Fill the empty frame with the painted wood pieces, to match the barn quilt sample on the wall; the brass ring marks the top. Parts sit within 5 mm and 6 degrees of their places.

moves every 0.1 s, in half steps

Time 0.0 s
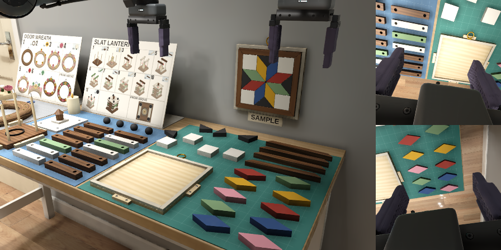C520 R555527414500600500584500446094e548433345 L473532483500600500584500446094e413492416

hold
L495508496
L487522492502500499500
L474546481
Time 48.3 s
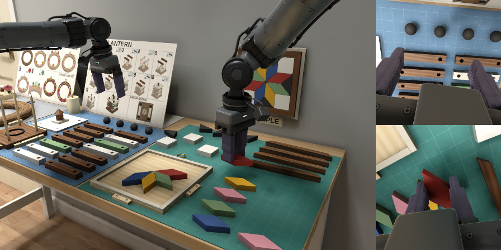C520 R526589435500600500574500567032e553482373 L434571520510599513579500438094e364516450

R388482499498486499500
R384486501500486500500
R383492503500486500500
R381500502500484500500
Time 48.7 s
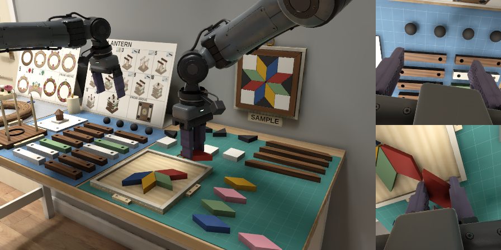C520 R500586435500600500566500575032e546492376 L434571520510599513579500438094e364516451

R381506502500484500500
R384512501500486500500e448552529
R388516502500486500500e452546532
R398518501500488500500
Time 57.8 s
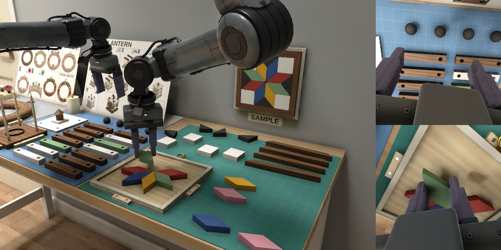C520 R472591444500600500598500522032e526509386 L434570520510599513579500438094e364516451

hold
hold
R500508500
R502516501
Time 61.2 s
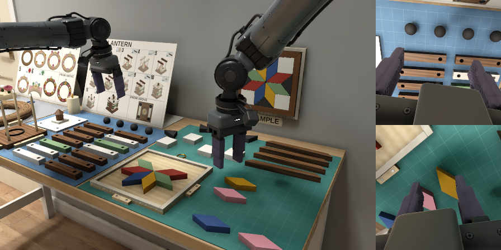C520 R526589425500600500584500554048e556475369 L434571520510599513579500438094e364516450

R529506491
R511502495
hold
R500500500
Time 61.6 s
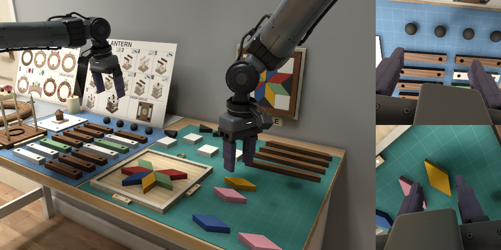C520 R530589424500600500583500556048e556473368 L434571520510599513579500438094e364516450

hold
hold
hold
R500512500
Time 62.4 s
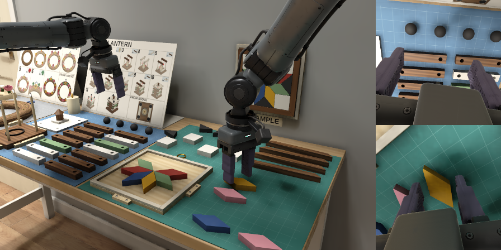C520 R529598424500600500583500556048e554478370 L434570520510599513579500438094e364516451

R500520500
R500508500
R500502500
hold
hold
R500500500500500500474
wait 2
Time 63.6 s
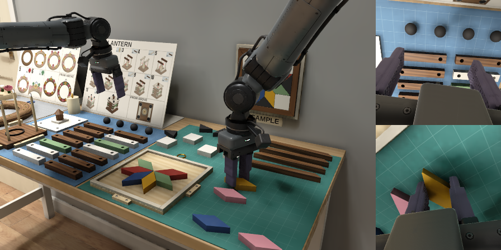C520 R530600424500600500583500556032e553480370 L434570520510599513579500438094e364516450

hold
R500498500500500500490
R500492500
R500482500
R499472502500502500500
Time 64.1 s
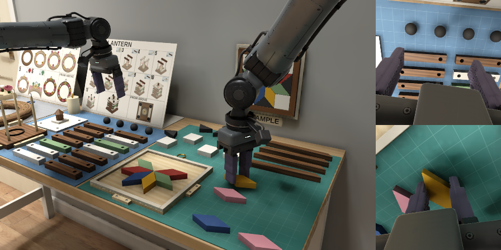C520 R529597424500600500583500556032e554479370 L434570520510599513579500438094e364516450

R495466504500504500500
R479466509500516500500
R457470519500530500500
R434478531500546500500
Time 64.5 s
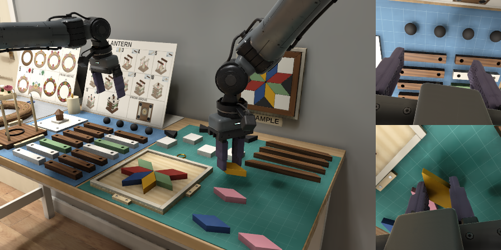C520 R523590427500600500591500541032e554477369 L434571520510599513579500438094e364516450

R416484539500558500500
R407490542500564500500e461566527
R406496543500566500500
R406502543500566500500
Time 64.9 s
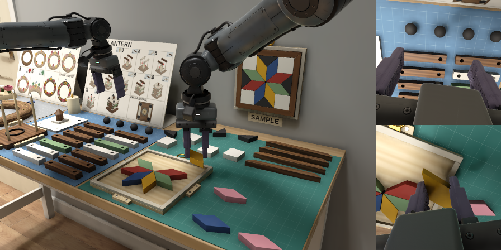C520 R502588436500600500600500493032e546491374 L434570520510599513579500438094e364516451

R407508542499566502500
R415514537499562502500
R425516533500554500500
R449510523500536500500
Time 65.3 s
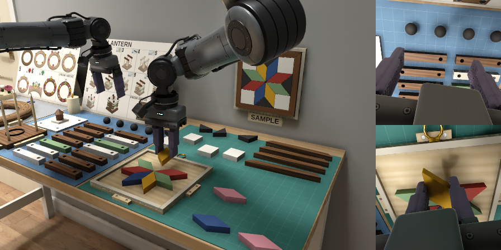C520 R484591444500600500587500451032e529506378 L434570520510599513579500438094e364516451

R474504513500518500500
R492502504500506500500
R500502500500502500500
R500500500
hold
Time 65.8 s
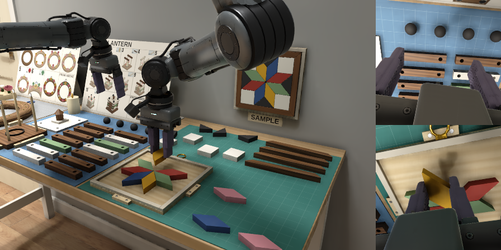C520 R482591445500600500584500446032e525508379 L434571520510599513579500438094e364516451

hold
hold
R500506500
R502514501
R502522501
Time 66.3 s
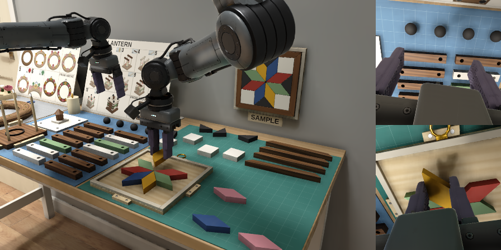C520 R482593445500600500584500446032e525508380 L434571520510599513579500438094e364516450

R500524500
R498520496
R497512498
R497506498
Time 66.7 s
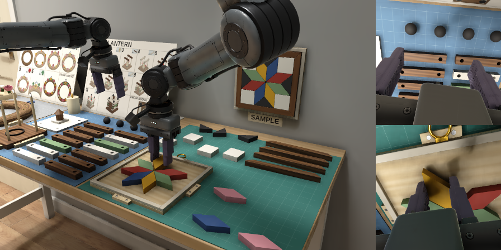C520 R482597445500600500584500446032e527508381 L434571520510599513579500438094e364516451

R497504498
R497502498e508496506
R498500499500500500510e505498506
R502500501500500500508
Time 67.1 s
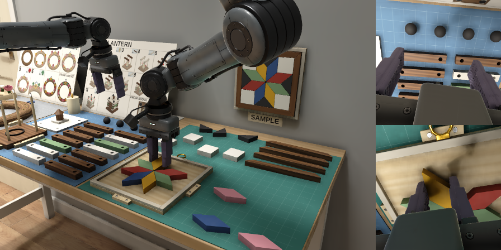C520 R481598445500600500584500446032e528507382 L434570520510599513579500438094e364516451

hold
hold
hold
hold
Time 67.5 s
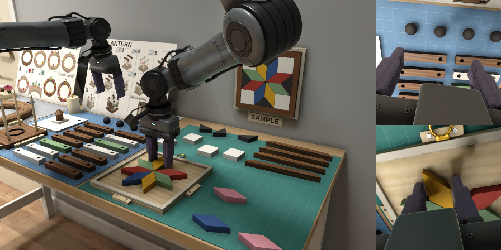C520 R482598445500600500584500446040e528507382 L434570520510599513579500438094e364516450

hold
hold
R500492500
R501482498
R504472491500504500500
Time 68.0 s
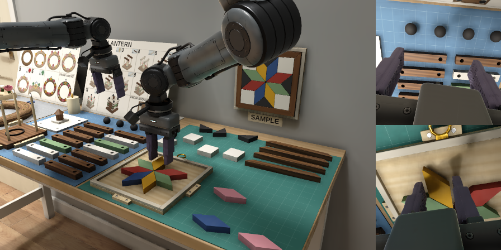C520 R482595445500600500584500446040e528507381 L434570520510599513579500438094e364516450

R509464477500512500508
R524460449500528500500
R538464422498544499500
R549472403498554499500
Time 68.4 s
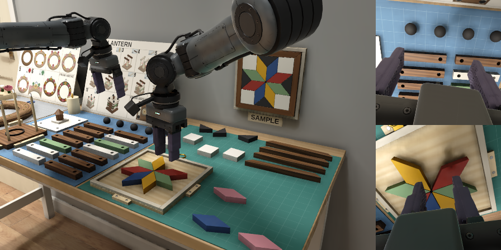C520 R488587431500600500567500426044e529501368 L434570520510599513579500438094e364516450

R552482395500558500500e567398423
R554492393500558500500
R554498393501558498500
R551506394503560500500
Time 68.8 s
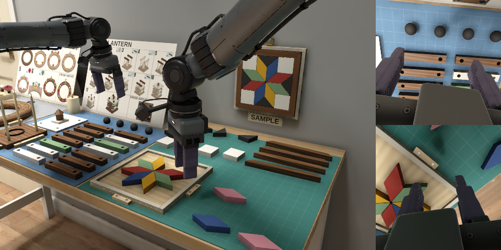C520 R500585407500600500528500404048e542478353 L434571520510599513579500438094e364516450

R554514393500558500500
R552518402500554500500
R543518415500546500500
R529512442500530500500
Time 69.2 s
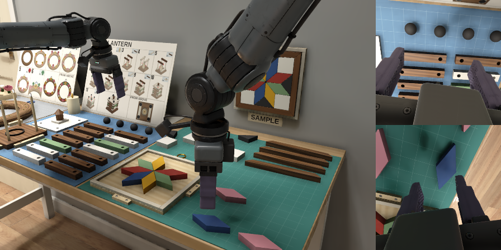C520 R510589387500600499490499401048e549462349 L434571520510599513579500438094e364516450

R515506472501516498500
R505504489501508498500
R501502496500502500500
hold
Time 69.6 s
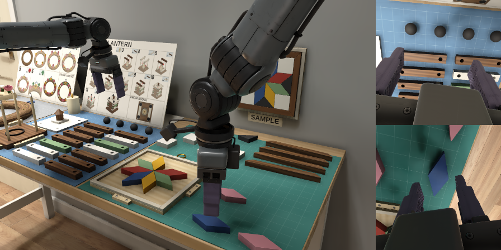C520 R511590384500600500484500401048e549460349 L434570520510599513579500438094e364516450

hold
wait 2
R499512502
R499524502
R497534500
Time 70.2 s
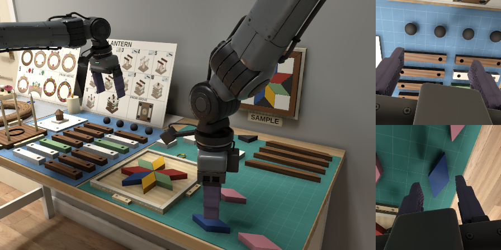C520 R511592384500600500485500401048e548463348 L434571520510599513579500438094e364516451

R501538498
R500530500
R500518500
R500508500
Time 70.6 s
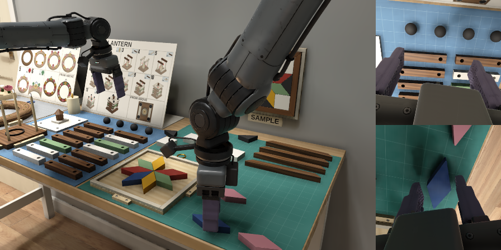C520 R511599384500600500485500401048e544468347 L434570520510599513579500438094e364516451

hold
R500500500
hold
R500500500500500500474
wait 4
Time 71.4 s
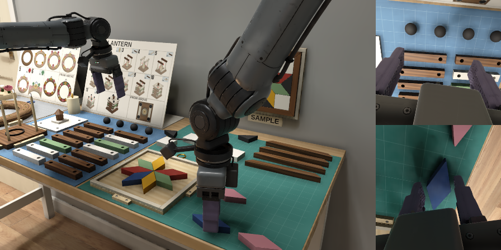C520 R511599384500600500485500401037e544468347 L434570520510599513579500438094e364516450

hold
hold
hold
R500498500500500500490
R500492500
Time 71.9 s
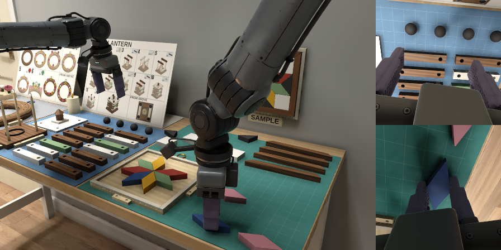C520 R511599384500600500485500401032e544468347 L434570520510599513579500438094e364516450

R500482500
R500472500
R498466506500496500500
R490466525500484500500
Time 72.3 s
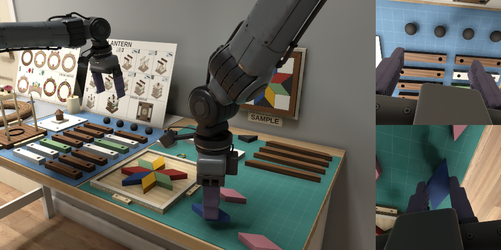C520 R511592385500600500488500401032e547464348 L434571520510599513579500438094e364516450

R480470549500470500500
R469476578500454500500
R459480599500442500500e487558522
R455488608500436500500
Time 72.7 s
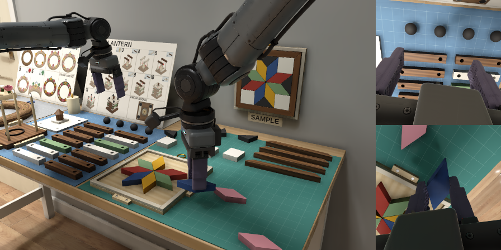C520 R503587404500600500526500403032e546470351 L434571520510599513579500438094e364516451

R455494608500434500500
R454502610497434500500
R457512609498436499500
R460516601500440500500
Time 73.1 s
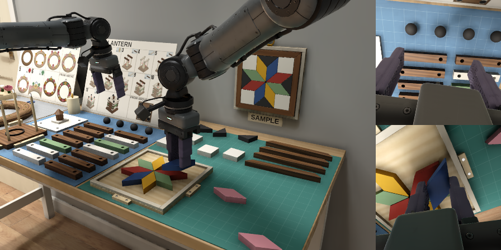C520 R493588428501600500569500428032e537492362 L434570521510599513579500438094e364516451

R463516587500448500500
R476512559500466500500e478544558
R486508530499482502500
R496504509500492500500
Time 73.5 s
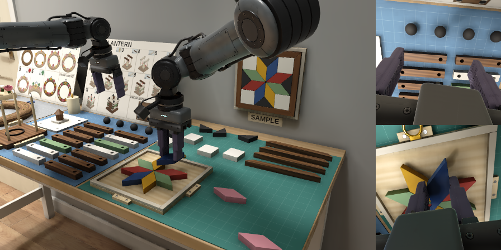C520 R489591440500600500584500446032e531503374 L434570521510599513579500438094e364516451

R499502502500498500500
hold
hold
R500506500
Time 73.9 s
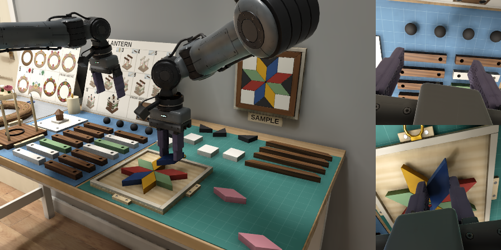C520 R489591440500600500584500446032e531503375 L434571520510599513579500438094e364516450

R502514501
R502518501
R502520501
R498516499
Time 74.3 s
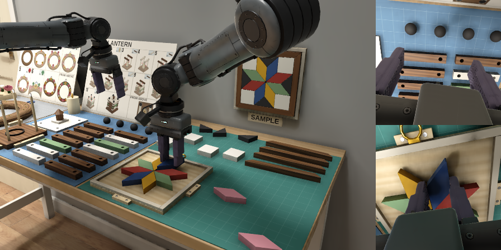C520 R489595440500600500584500446032e532503376 L434571520510599513579500438094e364516451

R495508497
R493504493
R493504495500500500510
R497502498500500500508
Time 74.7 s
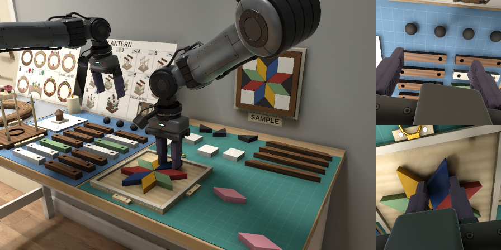C520 R488596439500600500584500446032e532503375 L434571520510599513579500438094e364516451

hold
hold
hold
hold
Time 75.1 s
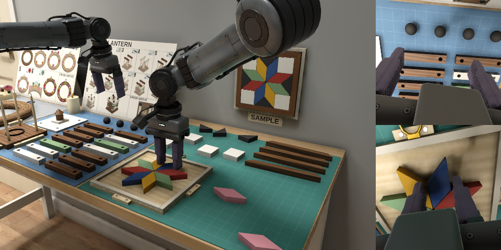C520 R488596439500600500584500446040e532503375 L434570520510599513579500438094e364516450

hold
hold
R500494500
R502486501
R504478508
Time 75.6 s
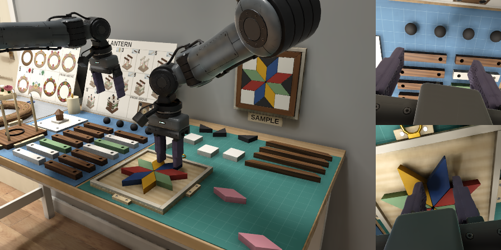C520 R488594439500600500584500446040e532503375 L434571520510599513579500438094e364516450

R511470520500502500506
R528468544500506500500e476522520
R543470567500510500500e470532545
R553474584500514500500e473534566
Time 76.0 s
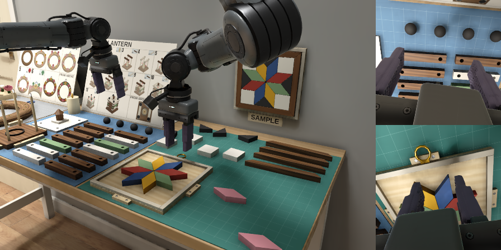C520 R495587450500600501581501442046e527507379 L434571520510599513579500438094e364516450

R557482589498514499500e495522587
R557488592498512499500e530502602
R558492595500514500500e551482605
R559500593500514500500e553470599
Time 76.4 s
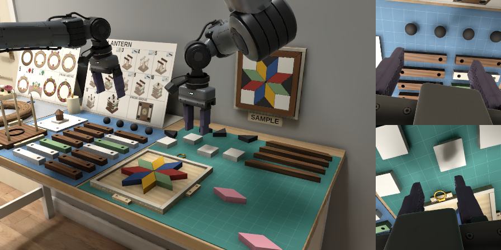C520 R508585471500600500574500433046e532508400 L434570520510599513579500438094e364516451

R559506593500514500500e548464595
R559510593500514500500e531468588
R558512590500512500500
R553514584500512500500
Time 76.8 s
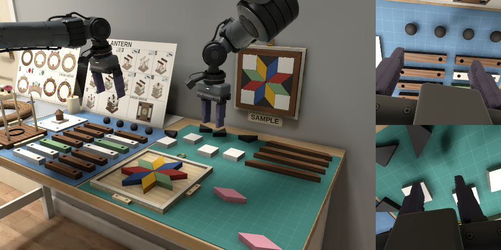C520 R521587491500600500567500426046e539502420 L434570520510599513579500438094e364516451

R546516574500510500500
R531512549500506500500
R517506524501504498500
R507502507
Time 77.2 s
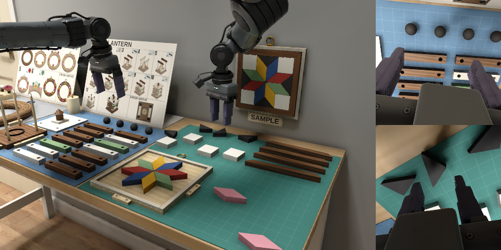C520 R527590501500600499564499423046e537499430 L434570520510599513579500438094e364516451

R502500501
hold
hold
R503508502502496501500
R505516506502492501500
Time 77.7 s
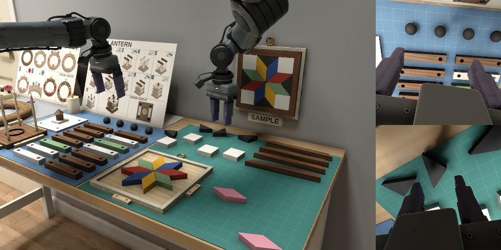C520 R527590501500600500565500424046e537499430 L434570520510599513579500438094e364516450

R508524506500490500500
R507528507500490500500
R504528505500494500500
R500526503500496500500
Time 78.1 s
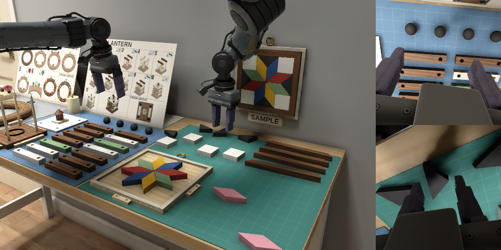C520 R528596503500600500569500428046e535499433 L434571520510599513579500438094e364516451

R502520501
R503512500
R500504500
hold
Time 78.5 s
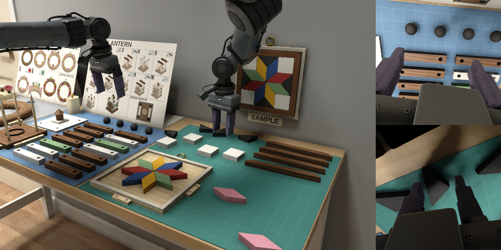C520 R529599503500600500570500429046e534500434 L434570520510599513579500438094e364516451

hold
hold
R500500500500500500475
hold
hold
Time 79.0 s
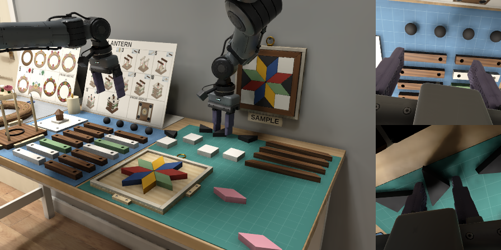C520 R529599503500600500570500429033e534500434 L434570520510599513579500438094e364516450

hold
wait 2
R500498500500500500490
R500492500
R500482500
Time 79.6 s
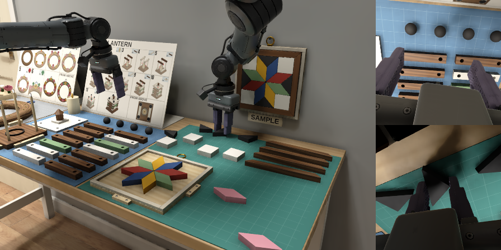C520 R529598503500600500570500429031e535500433 L434570520510599513579500438094e364516450

R501472498
R496468495
R478468479500498500500
R457470460500496500500e511506464
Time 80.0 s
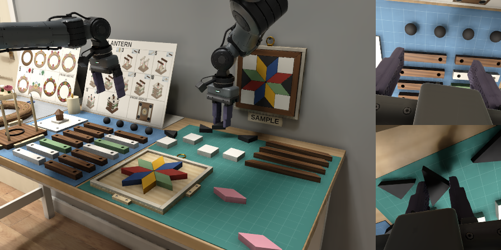C520 R527591501500600500571500429031e537500430 L434570521510599513579500438094e364516450

R438476439499494502500
R421482424499492502500
R411486418500490500500
R411488415498490499500
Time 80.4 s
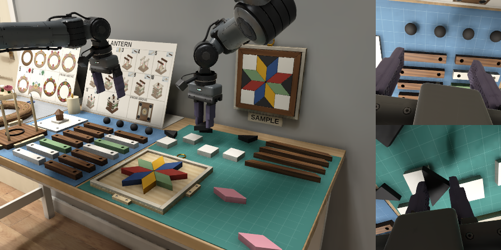C520 R510587485500600501575500434031e537503417 L434571520510599513579500438094e364516450

R411492415497492500500
R409498414499492502500
R408504415499490502500
R410508416500490500500e478514458
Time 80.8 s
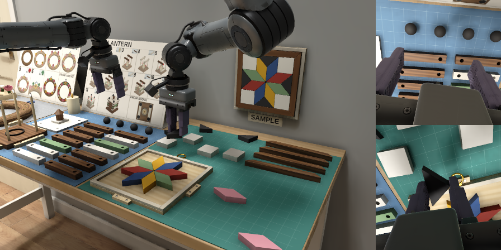C520 R490586466500600500579500439031e532508406 L434571520510599513579500438094e364516450

R411512418500492500500e481512457
R414516417500492500500e481510457
R418516422500492500500e485506462
R430514433499492502500e493502475
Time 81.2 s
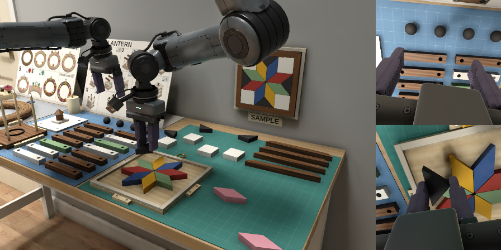C520 R471589448501600500583500444031e528510397 L434571520510599513579500438094e364516450

R454510455
R475506477
hold
R498500499
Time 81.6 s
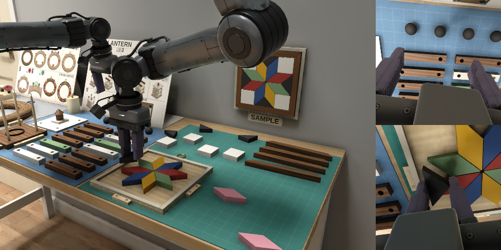C520 R464591441500600499584500446031e527510395 L434571520510599513579500438094e364516451

hold
hold
R500506500
R499514502
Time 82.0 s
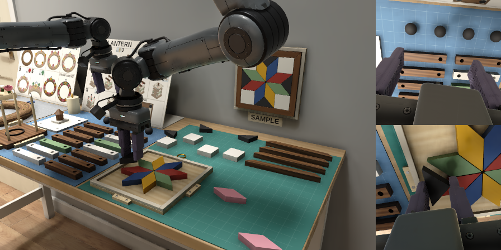C520 R464592441500600499584500446031e528510395 L434571520510599513579500438094e364516451

R499520502500498500500
R500522500
R501516498
R504508498
